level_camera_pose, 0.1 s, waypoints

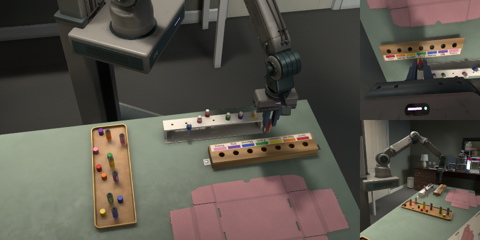R 263 955 814, 0 100 0, -99 0 -15, 14. Base. Camera 1091, 0 76 65, 100 0 0
R566739453500600500401500485014 B500500500

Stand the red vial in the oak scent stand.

R581739453500600500401500484009 B500500501
